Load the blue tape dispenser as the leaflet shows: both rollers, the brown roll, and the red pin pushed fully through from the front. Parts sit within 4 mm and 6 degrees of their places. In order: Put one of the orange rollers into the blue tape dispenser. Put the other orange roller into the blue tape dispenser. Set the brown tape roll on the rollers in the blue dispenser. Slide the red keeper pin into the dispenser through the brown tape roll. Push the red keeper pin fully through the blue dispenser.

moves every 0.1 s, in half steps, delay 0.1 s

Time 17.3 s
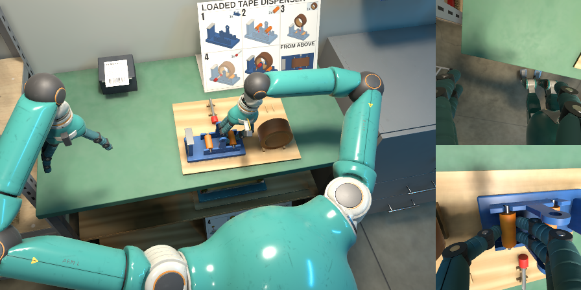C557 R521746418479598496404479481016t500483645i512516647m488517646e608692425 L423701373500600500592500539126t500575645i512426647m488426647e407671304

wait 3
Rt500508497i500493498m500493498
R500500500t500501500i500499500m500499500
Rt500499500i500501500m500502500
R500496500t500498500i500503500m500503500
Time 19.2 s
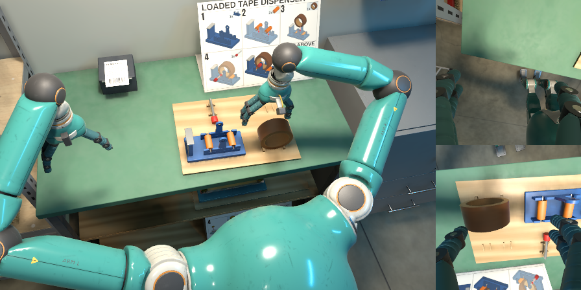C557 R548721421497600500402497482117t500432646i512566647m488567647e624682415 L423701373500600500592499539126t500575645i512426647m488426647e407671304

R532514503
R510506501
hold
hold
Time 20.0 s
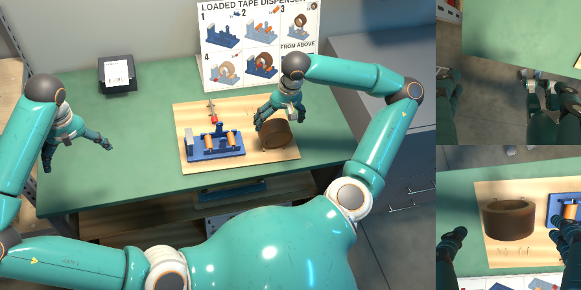C557 R554731422500600500402500482118t500432646i512567647m488567647e628685414 L423701373500600500592500539126t500575645i512426647m488426647e407671304

R500556500
R500548500
R500528500
hold
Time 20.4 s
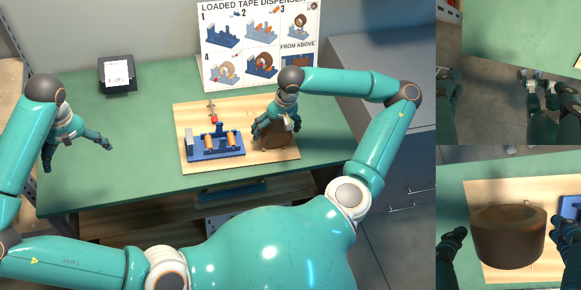C557 R554742422500600500402500482118t500432646i512567647m488567647e629689415 L423701373500600500592500539126t500575645i512426647m488426647e407671304

hold
hold
Rt500505500i500496500m500495500
R500500500
Rt500504500i500496500m500496500
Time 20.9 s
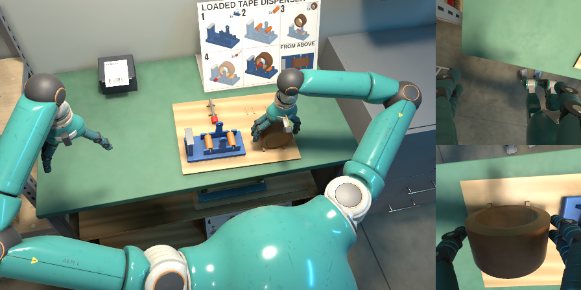C557 R554742422500600500402500482110t500436646i512563647m488563647e629689415 L423701373500600500592500539126t500575645i512426647m488426647e407671304

Rt500502500i500496500m500496500
Rt500502500i500496500m500496500
Rt500502500i500496500m500496500
Rt500503500i500496500m500496500
Rt500503500i500496500m500495500
Rt500503500i500501500m500501500
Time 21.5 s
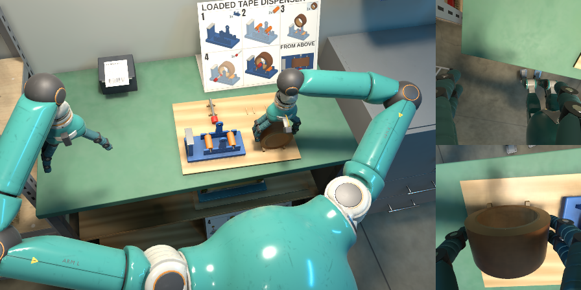C557 R554742422500600500402500482101t500440646i512558647m488558647e629689415 L423701373500600500592500539126t500575645i512426647m488426647e407671304

Rt500502500i500498500m500498500
Rt500509501i500493501m500492501
Rt500515501i500486501m500486501
R500488500t500517501i500486501m500485501
R500466500t500518501i500485501m500484501
R500438500
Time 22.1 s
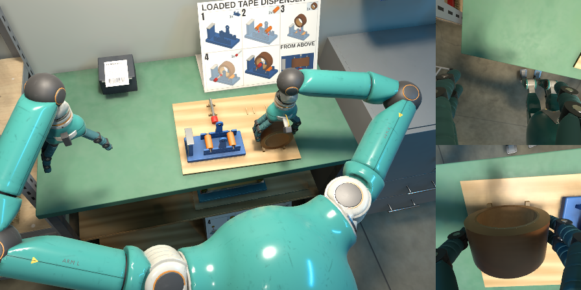C557 R554741422500600500402500482097t500441646i512556647m488556647e629688415 L423701373500600500592500539126t500575645i512426647m488426647e407671304

R498414500500500498500e488468497
R486406497t500519500e474462502
R467410495
R443430493
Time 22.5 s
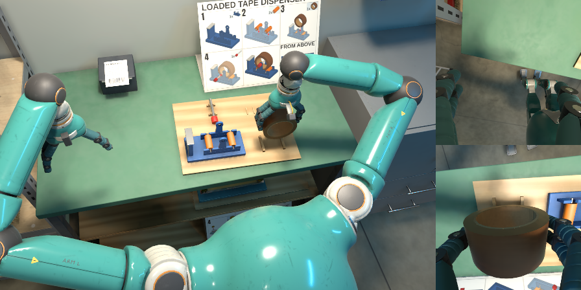C557 R552722422500600500402500482097t500441646i512555647m488555647e623681415 L423701373500600500592500539126t500575645i512426647m488426647e407671305

R421456491
R407480490
R401494488
R403500488e407486516
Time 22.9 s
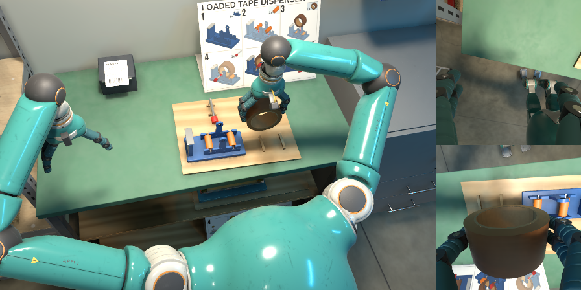C557 R534714419501600500402501481097t500441646i512555647m488555647e603677421 L423701373500600500592500539126t500575645i512426647m488426647e407671305

R403500488e408484508
R415502489
R435508491
R461508495
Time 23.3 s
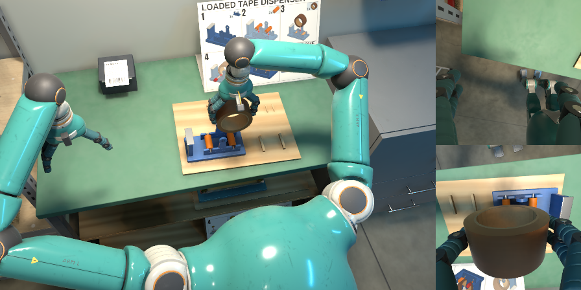C557 R515715417501600500402501482097t500441646i512555647m488555647e586675423 L423701373500600500592500539126t500575645i512426647m488426647e407671305

R486504497
hold
hold
hold
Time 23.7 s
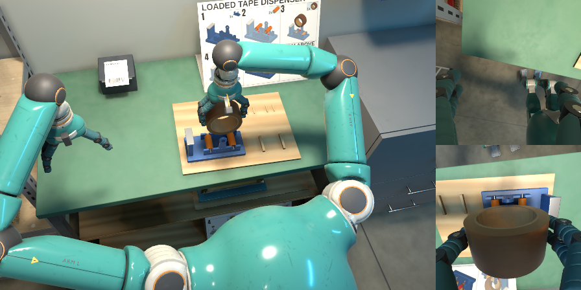C557 R512716416501600500402501482097t500441646i512555647m488555647e584675423 L423701373500600500592500539126t500575645i512426647m488426647e407671305

hold
R498516500
R498534500500500502500
R498548500
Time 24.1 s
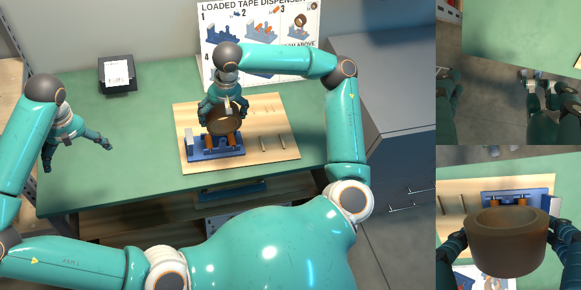C557 R511720416500600500402500482097t500441646i512555647m488555647e584677424 L423701373500600500592500539126t500575645i512426647m488426647e407671304

R500554500
R500554500
R500546500e503516506
R500534500e504510504
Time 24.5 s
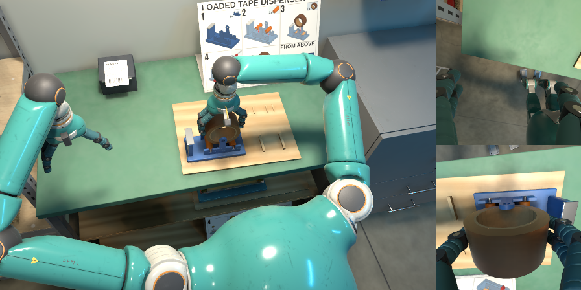C557 R511731416500600500402500482097t500441646i512555647m488555647e585682425 L423701373500600500592500539126t500575645i512426647m488426647e407671304

R500524500e498508502
R500514500
hold
hold
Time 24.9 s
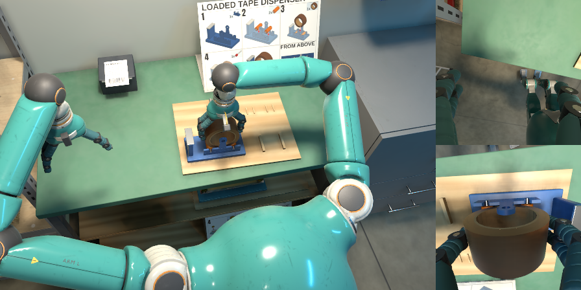C557 R511734416500600500402500482097t500441646i512555647m488555647e586684426 L423701373500600500592500539126t500575645i512426647m488426647e407671305

hold
R500500500t500510501i500493500m500493500
Rt500499500i500500501m500500501
Rt500499500i500501500m500501500
R500498502t500498500i500502500m500502500
R497492516t500497500i500503500m500503500
R495486535498500498500t500493500i500508500m500508500
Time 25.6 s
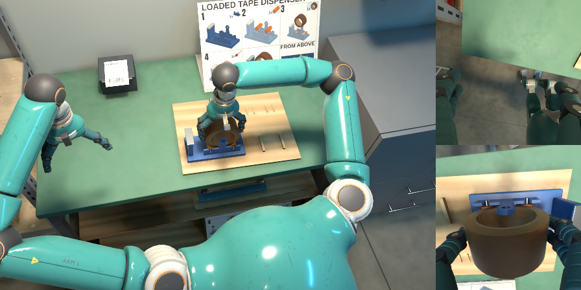C557 R511734417500600500402500482102t500439645i512558647m488558647e586684426 L423701373500600500592500539126t500575645i512426647m488426647e407671305

R491490555494500499500t500495500i500507500m500507500
R488498571490500499500
R487516579488500497500
R486532575488500497500t500501500
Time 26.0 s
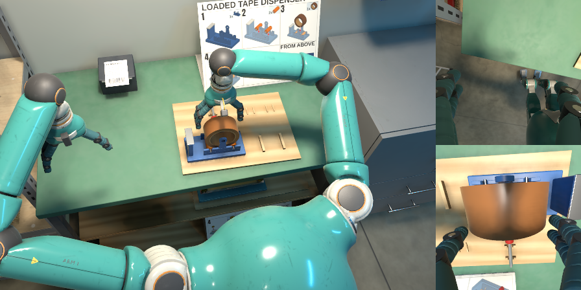C557 R509733430501600494402500482114t500433645i512565647m488565647e581687427 L423701373500600500592500539126t500575645i512426647m488426647e407671305

R489542561490500497500e470526505
R492540543492500499500e480518502
R494524521e488510501
Ri500500499
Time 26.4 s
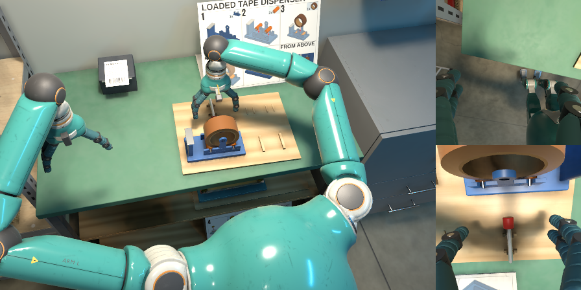C557 R507741441503599486402500482114t500434645i512565647m488565647e576691427 L423701373500600500592500539126t500575645i512426647m488426647e407671304

hold
hold
R502518500t500504500i500496500m500497500
R504534500500498500500t500512500i500488500m500489499
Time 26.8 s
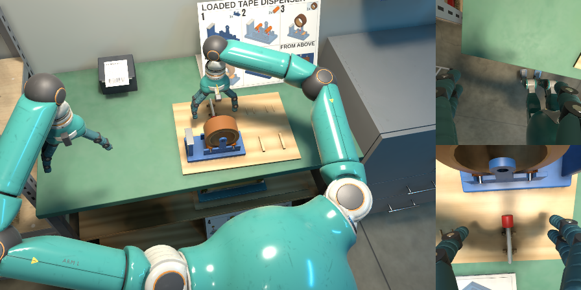C557 R506741441502599487402500482113t500434645i512564646m488565647e577692427 L423701373500600500592500539126t500575645i512426647m488426647e407671304

R504538500i500487500
R502530500t500509500i500488500m500489500
R500528500t500505500i500488500m500488500
R500524500t500504500i500488500m500487500
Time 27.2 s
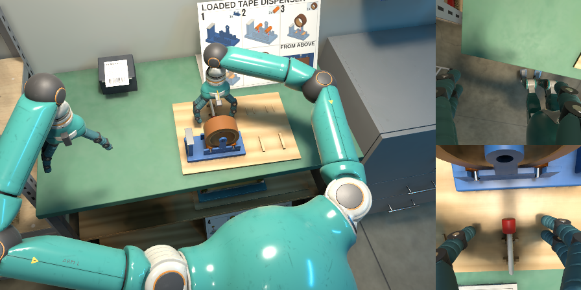C557 R507749441503599487402500481088t500446645i512550646m488552647e578696428 L423701373500600500592500539126t500575645i512426647m488426647e407671304

R500514498t500506500i500488500m500488500
R500504500t500508500i500488500m500488500
Rt500509500i500488500m500488500
Rt500509500i500488500m500488500
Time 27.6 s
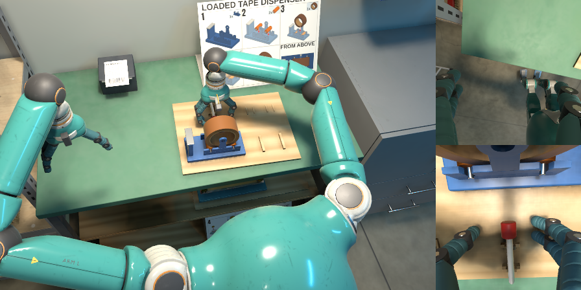C557 R507752441503599487402500481066t500454645i512536647m488537647e578697428 L423701373500600500592500539126t500575645i512426647m488426647e407671304

Rt500509500i500495500m500490500
Rt500512500i500495500m500495500
Rt500505500i500495500m500495500
Rt500505500m500495500
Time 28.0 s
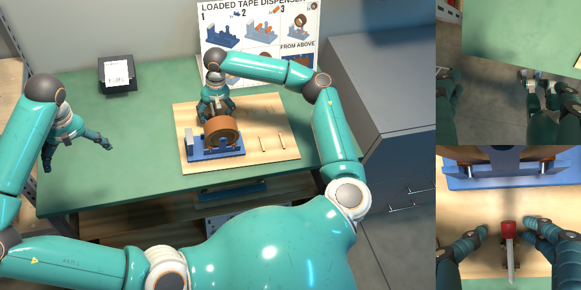C557 R507752441503599487402500481044t500466646i512527647m488526647e578697428 L423701373500600500592500539126t500575645i512426647m488426647e407671304

Rt500505500i500495500m500495500
Ri500495500m500495500
Rt500505500i500495500m500495500
Rt500505500i500495500m500495500
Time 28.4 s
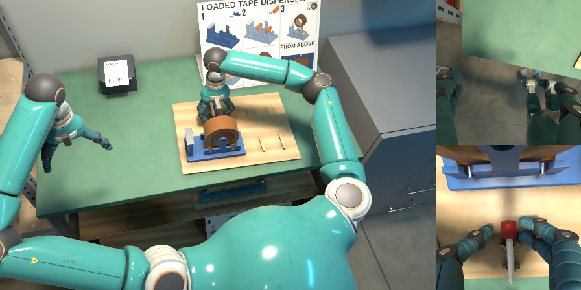C557 R507752441503599487402500481033t500471646i512521647m488521647e578697428 L423701373500600500592500539126t500575645i512426647m488426647e407671304

Rt500505500i500495500m500495500
Rt500505500i500495500m500495500
Rt500505500i500495500m500499500
Rt500505500i500499500
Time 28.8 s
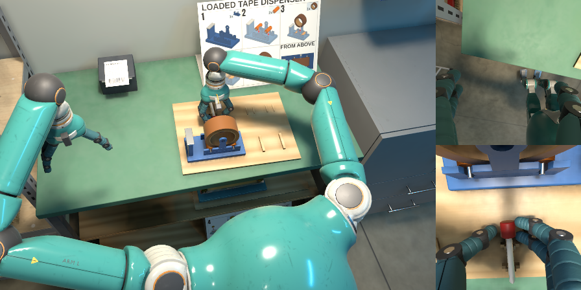C557 R507752441503599487402500481022t500477646i512516647m488517647e578697428 L423701373500600500592500539126t500575645i512426647m488426647e407671304

Rt500505500
Rt500505500
Rt500502499i500497499m500497499
Rt500507497i500492497m500492497
Rt500513494i500487495m500487495
Rt500515494i500486495m500486495
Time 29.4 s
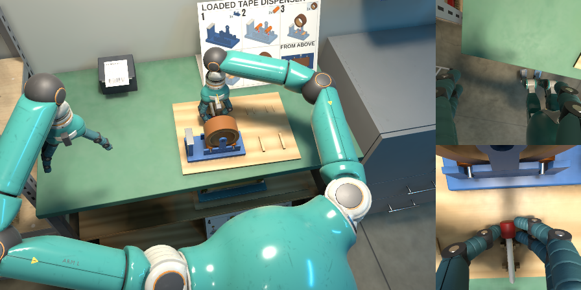C557 R507752441503599487402500481016t500482645i512515646m488516646e578697428 L423701373500600500592500539126t500575645i512426647m488426647e407671304

R500498500
R500476500
R500448500m500488496
R500420500
R500402498498500500500e491448487
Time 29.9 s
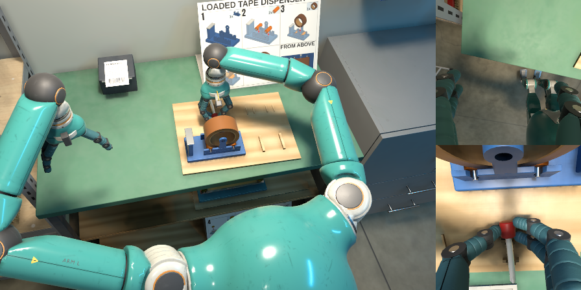C557 R507744441503599487402500481015t500482645i512514646m488515646e577693428 L423701373500600500592500539126t500575645i512426647m488426647e407671305

R500394496
R501392492498502498500
R505408467498502498500e498442480
R511426439498502498500e518442480
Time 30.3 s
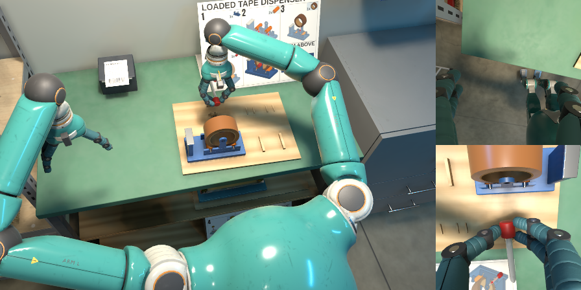C557 R507721440503599485402500482015t500482645i512514646m488515647e575680424 L423701373500600500592500539126t500575645i512426647m488426647e407671304

R517456414498502500500e533462489
R518484400496502500500e538484497
R519496396496502498500e534488497
R519500396e528488496
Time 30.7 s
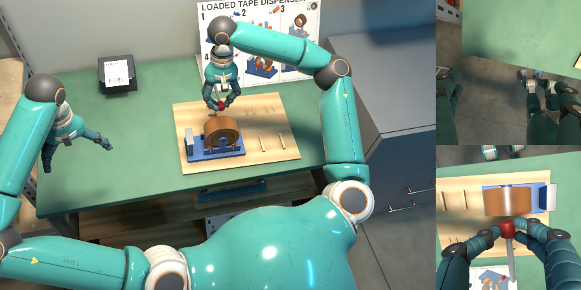C557 R511713420503599484401500483015t500482645i512514646m488515647e582674422 L423701373500600500592500539126t500575645i512426647m488426647e407671304

R519502394496502498500e522486494
R517502394e517484492
R517508394496502500500
R516522402
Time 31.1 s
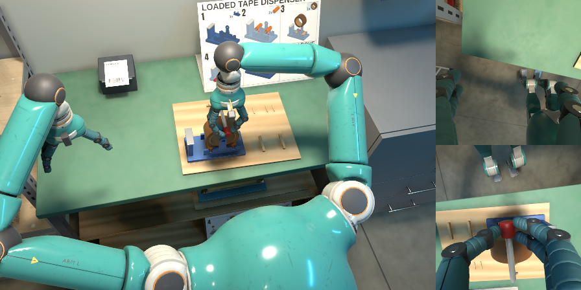C557 R515714397503598482401501484015t500482645i512514646m488515647e586671421 L423701373500600500592499539126t500575645i512426647m488426647e407671304

R512552431
R507582461
R501586486
R500566496
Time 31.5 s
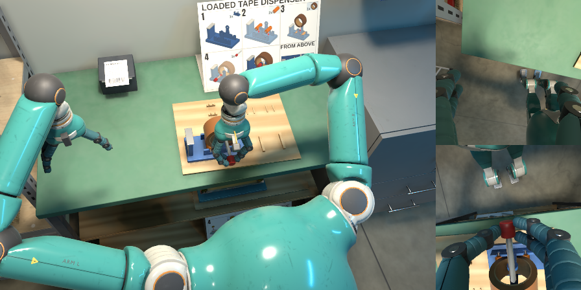C557 R518727384504598481401501485015t500482645i512514646m488515647e585676423 L423701373500600500592500539126t500575645i512426647m488426647e407671304

R500538500
hold
hold
R500500500
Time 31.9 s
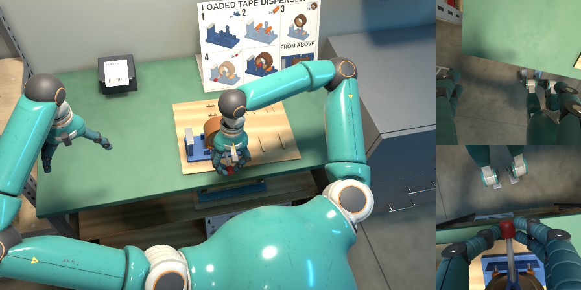C557 R517734384503598481401500485015t500482645i512514646m488515647e585678424 L423701373500600500592500539126t500575645i512426647m488426647e407671304

hold
R498500504500502500500
R497498510
R497498516
R498498518
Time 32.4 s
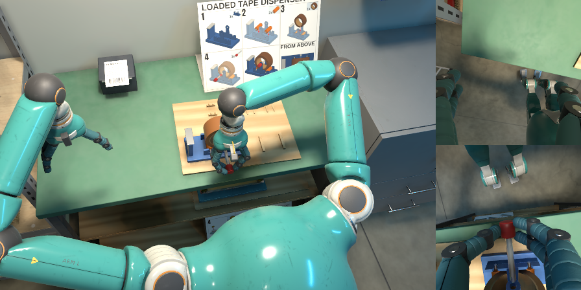C557 R517734386503598481401500485015t500482645i512514646m488515647e585679424 L423701373500600500592500539126t500575645i512426647m488426647e407671304

R498500520
R496500520
R494500527
R495500533502502500500
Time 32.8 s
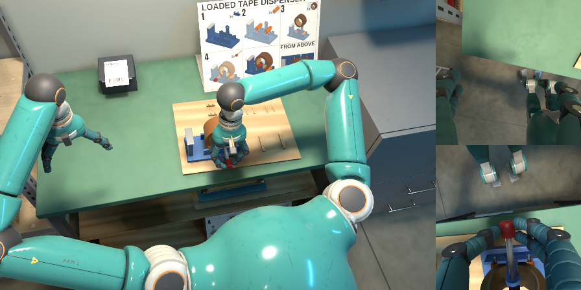C557 R516734391503598481401500485015t500482645i512514646m488515647e586680425 L423701373500600500592500539126t500575645i512426647m488426647e407671304

R495500535
R493500535500500500500
R495500533
R494500529
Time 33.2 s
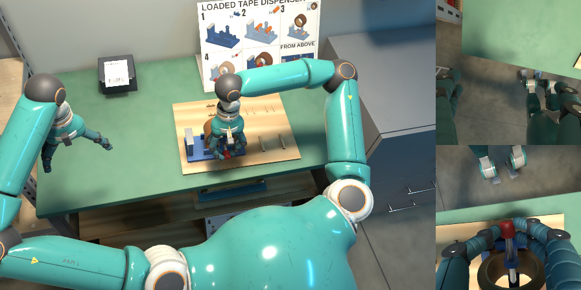C557 R515734398503598481401500486015t500482645i512514646m488515647e586682425 L423701373500600500592500539126t500575645i512426647m488426647e407671304

R496500524
R498500518
R497500512
R498500504
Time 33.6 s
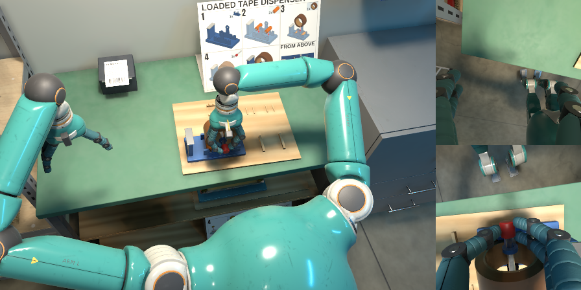C557 R514734403503598481401500486015t500482645i512514646m488515647e586683426 L423701373500600500592500539126t500575645i512426647m488426647e407671304

hold
hold
Rt500508497i500493498m500493498
Rt500501500i500499500m500499500
Rt500499500i500501500m500501500
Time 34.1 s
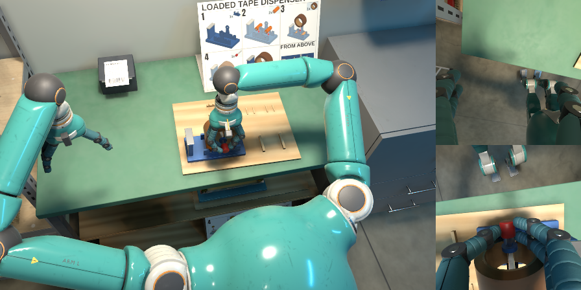C557 R514734403503598481401500486016t500482645i512515647m488516647e586683426 L423701373500600500592500539126t500575645i512426647m488426647e407671304

Rt500498500i500502500m500503500
Rt500497499i500504499m500504499
Rt500493500i500509500m500508500
Rt500493500i500509500m500508500
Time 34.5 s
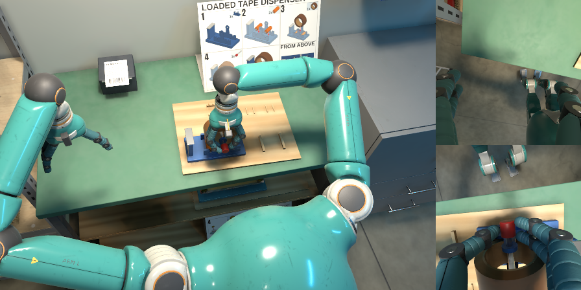C557 R514734403503598481401500486025t500478645i512519646m488520647e586683426 L423701373500600500592500539126t500575645i512426647m488426647e407671305

Rt500496500i500507500
Rt500498500
hold
R501500492506498501500
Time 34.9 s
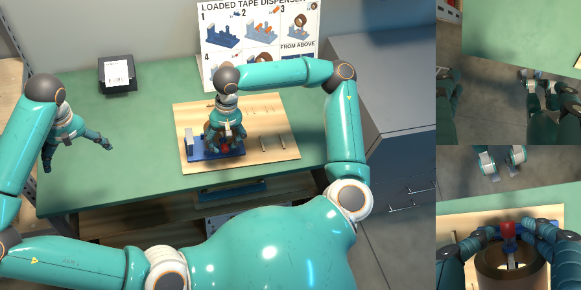C557 R514734403503598481401500486035t500473645i512526646m488526647e586683426 L423701373500600500592500539126t500575645i512426647m488426647e407671304

R504500478518496502500
R503500466524494504500e495468488
R495500464524494504500
R482500471518496504500
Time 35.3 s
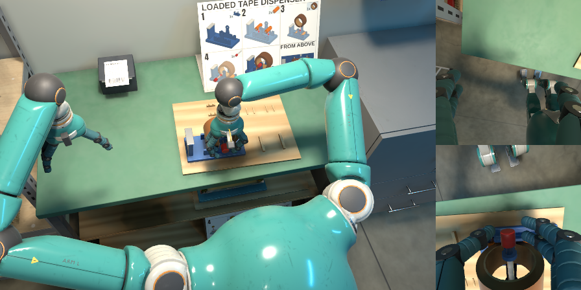C557 R514734397501600496402500482036t500473645i512526646m488526647e585677424 L423701373500600500592500539126t500575645i512426647m488426647e407671304

R471502484
R471504494
R484502499500500500500
hold
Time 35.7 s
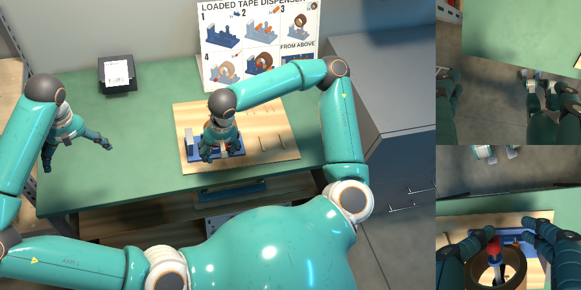C557 R509734395500600500402500482036t500473645i512526646m488526647e579677423 L423701373500600500592500539126t500575645i512426647m488426647e407671305

hold
hold
hold
R499500506
R497500512
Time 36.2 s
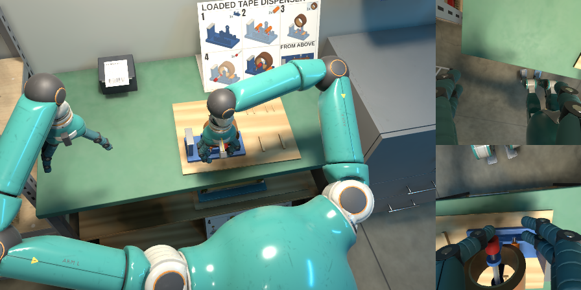C557 R509734395500600500402500482036t500473645i512526646m488526647e579677423 L423701373500600500592500539126t500575645i512426647m488426647e407671304

R497500516
R498500518
R497500516
R499500514
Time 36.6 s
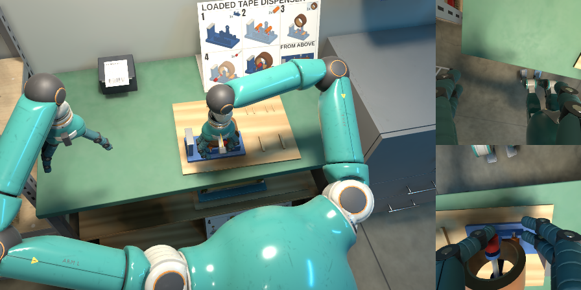C557 R508734399500600500402500482036t500473645i512526646m488526647e579677423 L423701373500600500592500539126t500575645i512426647m488426647e407671304

R499500510
hold
hold
hold
R506496479t500490501i500509500m500509500
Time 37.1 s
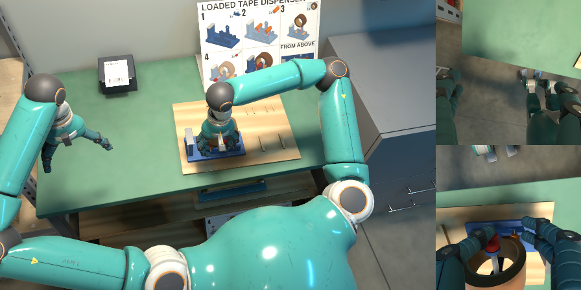C557 R508734400500600500402500482036t500473645i512526646m488526647e579678423 L423701373500600500592500539126t500575645i512426647m488426647e407671304

R512486457t500479500i500517500m500517500
R520460450t500483500
R526436458t500491500e515460483
R527434468t500499500e518458480
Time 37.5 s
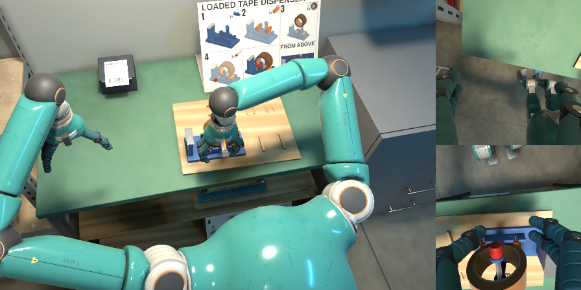C557 R511728392500600501402500482068t500456646i512540647m488541647e581672421 L423701373500600500592500539126t500575645i512426647m488426647e407671304

R522446478
R513470489
R504490496
R500500500
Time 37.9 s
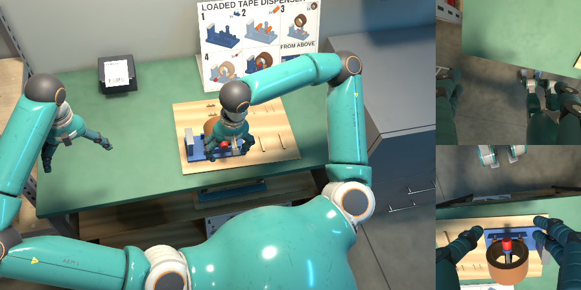C557 R515718388500600500402500482070t500456646i512542646m488543647e583668419 L423701373500600500592500539126t500575645i512426647m488426647e407671305

hold
hold
hold
hold
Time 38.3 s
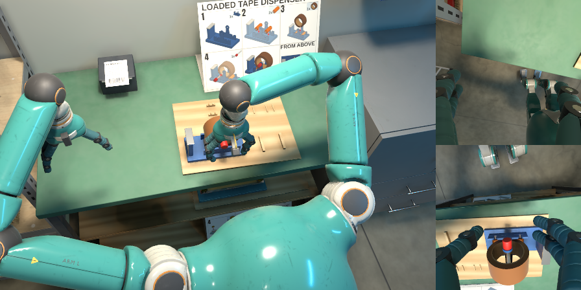C557 R515718388500600500402500482070t500456646i512542646m488543647e583668419 L423701373500600500592500539126t500575645i512426647m488426647e407671305

hold
hold
hold
hold
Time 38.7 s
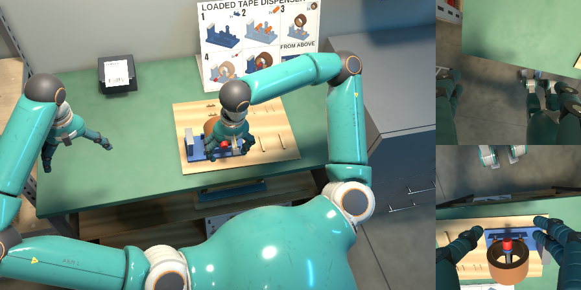C557 R515718388500600500402500482070t500456646i512542646m488543647e583668419 L423701373500600500592500539126t500575645i512426647m488426647e407671305

done
